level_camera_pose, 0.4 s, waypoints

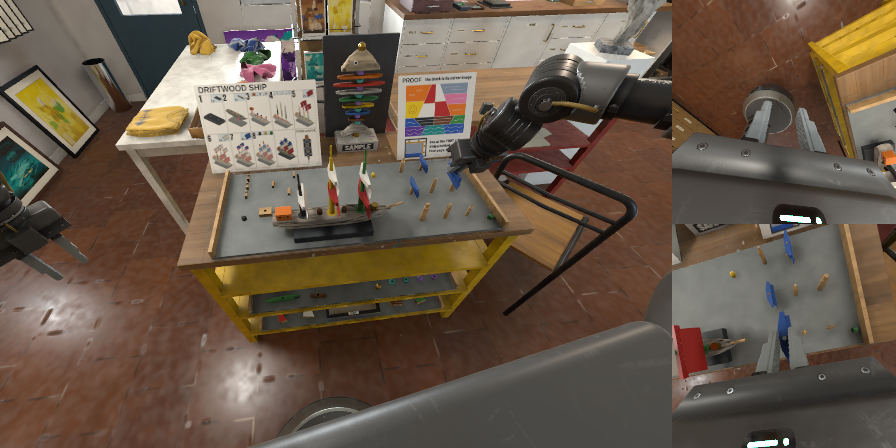R 313 435 558, -6 86 50, 99 -1 13, 13. L -530 452 274, 11 99 -8, 55 1 84, 35. Base. Camera 1453, 0 76 64, 100 0 0
R578609390494586550599499513013 L368613319511599492555501584035 B500500500

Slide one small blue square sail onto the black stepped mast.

R545590384495587550599498512000 L368613319512599492555501584034
